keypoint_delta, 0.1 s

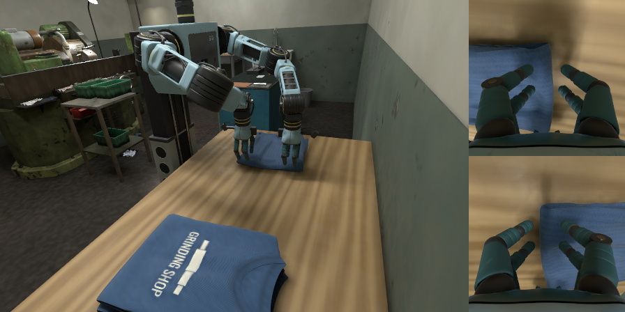R 14 475 900, 3 100 7, 35 -7 93, 38, tips 19 -27 131, 19 27 131, -19 27 131, -19 -27 131. L 188 474 838, 3 100 7, -34 8 -94, 38, tips 19 27 131, 19 -27 131, -19 -27 131, -19 27 131. Base. Camera 536, -3 47 88, 100 6 0

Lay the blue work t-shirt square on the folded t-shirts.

R499516499499501496502500505t500499500i500499500m500499500r500500500 L501517503499500495502499503t500500500i500500500m500500500r500500500 B500500500
